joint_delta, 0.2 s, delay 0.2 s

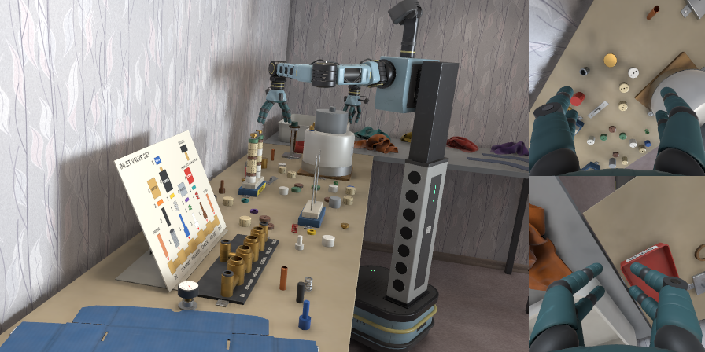R joints 95 57 -105 116 -93 79 149, 424 -209 982, 0 0 -100, 0 100 0, 36, tips 19 -26 131, 19 26 131, -19 26 131, -19 -26 131. L joints 71 84 -71 105 -92 90 -91, 423 423 1024, 0 0 -100, -37 -93 0, 112, tips 19 66 131, 19 -66 131, -19 -66 131, -19 66 131. Torso joints 767. Base. Camera -990 2125 1348, 63 -74 -25, -75 -66 7

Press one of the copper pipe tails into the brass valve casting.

R500499500498500500499501t500500499i500500500m500500500r500500500 L475377478457446471576471t500481501i500518501m500518501r500482501
